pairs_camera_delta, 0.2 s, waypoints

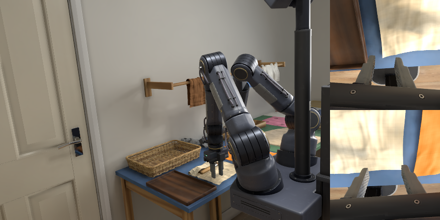R 377 257 1458, 9 98 20, 74 -20 64, 56. L 243 298 1323, 9 98 20, 86 -18 49, 34. Base. Camera 631, -9 -98 -20

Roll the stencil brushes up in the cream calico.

R: position x=+9 y=+5 z=-2 rotation rx=+0.0 ry=-0.7 rz=-0.4 grip=-3 | L: position x=+8 y=+2 z=+7 rotation rx=-0.6 ry=-5.4 rz=-1.1 | base forward=+0 left=+1 turn_left=+0.0
